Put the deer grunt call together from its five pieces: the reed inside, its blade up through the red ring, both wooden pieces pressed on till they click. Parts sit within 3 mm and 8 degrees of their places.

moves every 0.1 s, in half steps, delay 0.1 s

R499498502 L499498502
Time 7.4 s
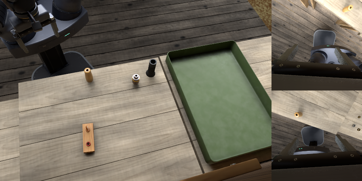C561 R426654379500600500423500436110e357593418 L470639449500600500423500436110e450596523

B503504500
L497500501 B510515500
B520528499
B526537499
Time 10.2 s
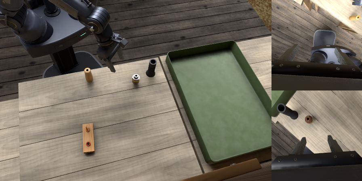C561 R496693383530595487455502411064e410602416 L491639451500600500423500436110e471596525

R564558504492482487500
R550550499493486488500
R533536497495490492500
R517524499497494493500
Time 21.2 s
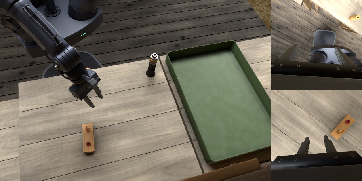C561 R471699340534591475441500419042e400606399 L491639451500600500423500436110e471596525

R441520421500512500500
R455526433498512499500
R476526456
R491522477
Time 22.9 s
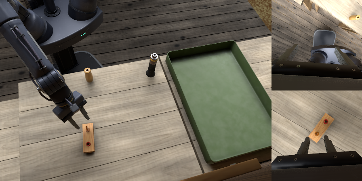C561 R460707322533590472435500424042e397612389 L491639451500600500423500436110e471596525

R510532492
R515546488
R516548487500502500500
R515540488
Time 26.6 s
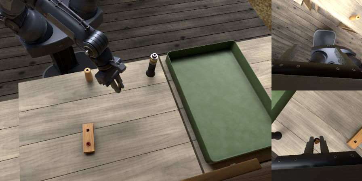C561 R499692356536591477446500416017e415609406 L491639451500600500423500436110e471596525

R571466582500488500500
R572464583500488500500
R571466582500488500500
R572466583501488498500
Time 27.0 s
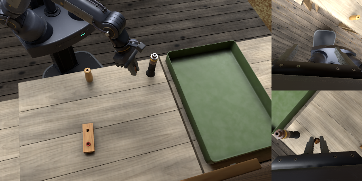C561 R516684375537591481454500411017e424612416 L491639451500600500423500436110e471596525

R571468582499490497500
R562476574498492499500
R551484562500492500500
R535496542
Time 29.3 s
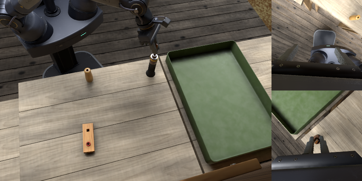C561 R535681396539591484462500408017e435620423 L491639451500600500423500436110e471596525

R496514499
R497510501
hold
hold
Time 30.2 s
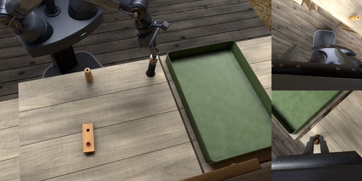C561 R534686396539591484462500408017e436621423 L491639451500600500423500436110e471596525

R497498501
hold
hold
hold
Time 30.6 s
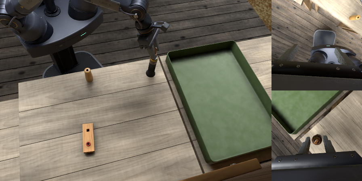C561 R535686396539591484462500408039e436621423 L491639451500600500423500436110e471596525

hold
R475490510
R452482512498500499503
R430482490
R420496458500502500500
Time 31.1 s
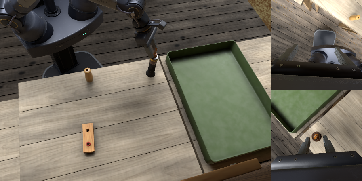C561 R529684397539590484462500408040e429613424 L491639451500600500423500436110e471596525

R421510427502504501500
R425518413502506501500
R432520410500510500500
R433522409500512500500
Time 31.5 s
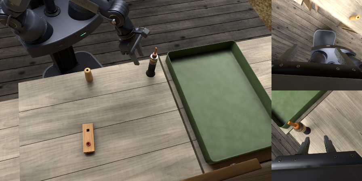C561 R515686385539591483460500409042e421609417 L491640451500600500423500436110e471596525

R433522409500510500500
R434522407500510500500
R432520406500512500500
R433522409500514500500
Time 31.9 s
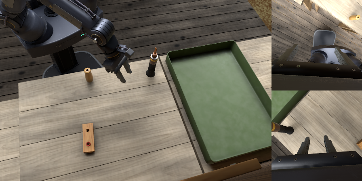C561 R501691365538591480453500412042e414607409 L491639451500600500423500436110e471596525

R432522406500514500500
R432522406500514500500
R435520410500514500500
R434522407497514501500
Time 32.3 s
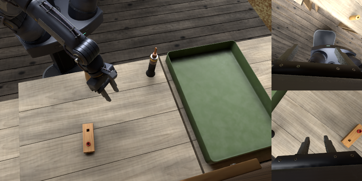C561 R488696346535591477444501417042e409609400 L491639451500600500423500436110e471596525

R436522408497512501500
R434522407500512500500
R435524410500510500500
R436528411500510500500
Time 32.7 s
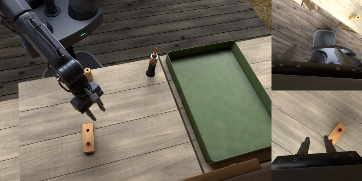C561 R475700326533591473437500422042e405613391 L491639451500600500423500436110e471596525

R452530423500510500500
R465532437500508500500
R482530457
R494524477498502499500
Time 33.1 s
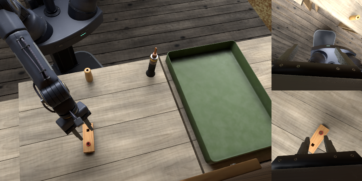C561 R464707310531591472432500427042e402620382 L491639451500600500423500436110e471596525

R501512491
hold
hold
hold
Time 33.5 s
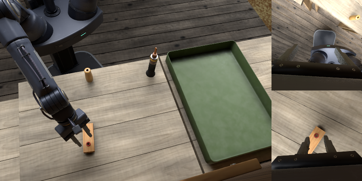C561 R464711306531590471431500427042e403623380 L491639451500600500423500436110e471596525

hold
hold
R501498503
hold
R501498503
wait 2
R505518496
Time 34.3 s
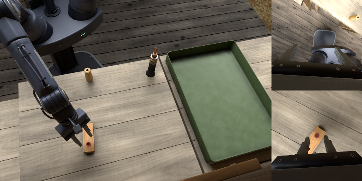C561 R464710306531590471431500427042e403623380 L491639451500600500423500436110e471596525

R511538490
R515544488
R511532490
R503516495
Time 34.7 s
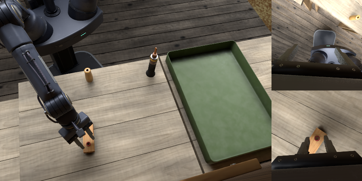C561 R466717305531591471431500427042e406627377 L491639451500600500423500436110e471596525

R500504500
hold
R499498502500500500460
R497498501500500500460
R497498501500500500460
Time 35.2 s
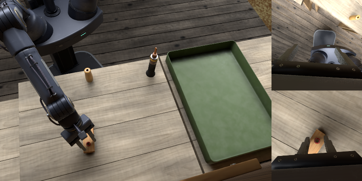C561 R467719304531591471431500427042e406629376 L491639451500600500423500436110e471596525

R499498502
R499498502500500500468
hold
R499498502
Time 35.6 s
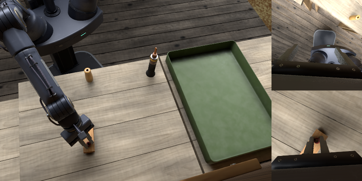C561 R467719304531591471431500427017e406629376 L491639451500600500423500436110e471596525

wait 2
R499474504
R503450509
R515432524e508466532
R529432543e514464540
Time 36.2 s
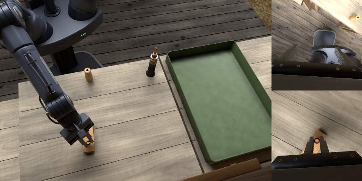C561 R467714304531591471431500427017e406627378 L491639451500600500423500436110e471596525

R545436563
R552448574500498500500
R559456581500494500500
R561460585500492500500
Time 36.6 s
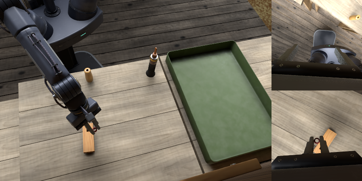C561 R475702316531590471432500427017e409619387 L491639451500600500423500436110e471596525

R560464584500492500500
R561462585500490500500
R560462584500488500500
R559462586500488500500
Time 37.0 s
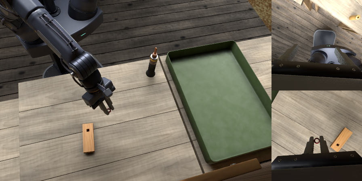C561 R489694333533590473436500423017e413614397 L491639451500600500423500436110e471596525

R561464585500488500500
R560464584500488500500
R560464584501486498500
R559462586501486498500
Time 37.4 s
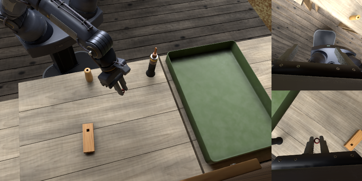C561 R502686351535591476443500418017e417611405 L491639451500600500423500436110e471596525

R560464584500488500500
R561464585500488500500
R560462587500488500500
R560462587500488500500
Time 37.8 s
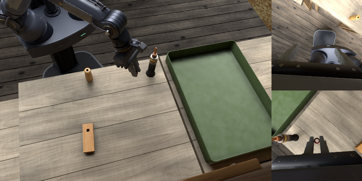C561 R515679368537591479451500413017e422612412 L491639451500600500423500436110e471596525

R560464584501488498500
R557468580501490498500
R552474574500492500500
R542482563500492500500
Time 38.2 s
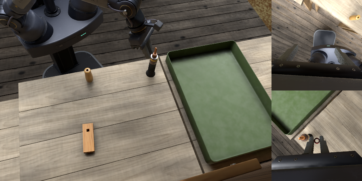C561 R527672386539591483458501409017e429616419 L491639451500600500423500436110e471596525

R528494542
R516504527
R505506510
hold
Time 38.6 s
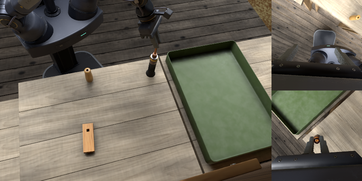C561 R535671396539591484461500408017e435620423 L491639451500600500423500436110e471596525

hold
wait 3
R494498498
hold
hold
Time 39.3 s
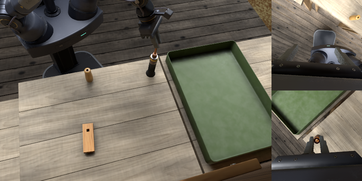C561 R535671396539591484461501408017e435620423 L491639451500600500423500436110e471596525

hold
R497504501
R497508501
R497510501
R497510501
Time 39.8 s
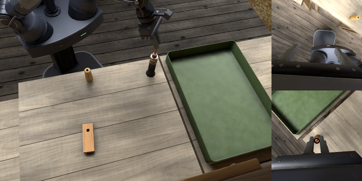C561 R535672396539591484461500408017e435620423 L491639451500600500423500436110e471596525

R497516501
R497518501
R496512499
R496504499
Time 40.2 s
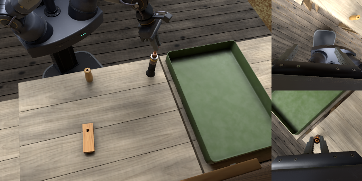C561 R535675396539591484461500408017e435620423 L491639451500600500423500436110e471596525

hold
hold
R497516501
R497532501
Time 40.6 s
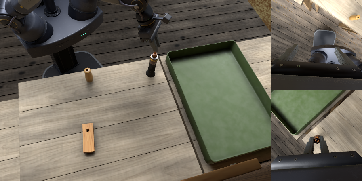C561 R535676396539591484461500408017e435620423 L491639451500600500423500436110e471596525

R497538501
R497530501500500500522
R497518501
hold
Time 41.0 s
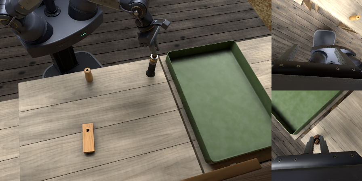C561 R535684396539591484461500408017e436621423 L491639451500600500423500436110e471596525

hold
hold
hold
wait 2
R478490507
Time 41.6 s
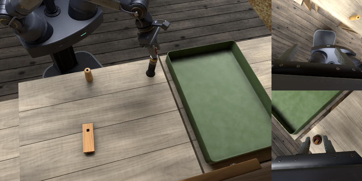C561 R535684396539591484461500408039e436621422 L491639451500600500423500436110e471596525

R455484514500500500525
R428482515e440436518
R407494511498500499500e427430517
R396508502499502497500
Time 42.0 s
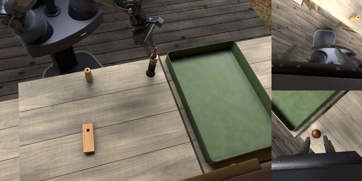C561 R527682398539591484461500408039e429613424 L491639451500600500423500436110e471596525

R396520492499502497500
R394526486498502499500
R394526486498502499500
R396526487498502499500
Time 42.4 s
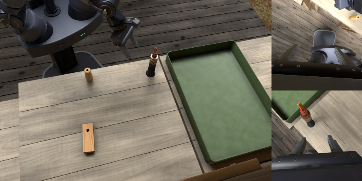C561 R506685397541590483460500408064e412601425 L491640451500600500423500436110e471596525

R396526487499502497500
R396528487499504497500
R399526487499504497500
R399526487498504499500
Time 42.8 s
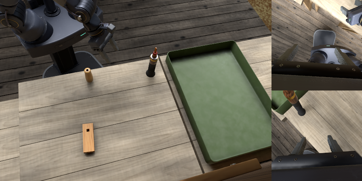C561 R485691394543588481459500409064e397595424 L491639451500600500423500436110e471596525

R396528487498502499500
R401530488497502498500
R404532486
R423534486499502497500
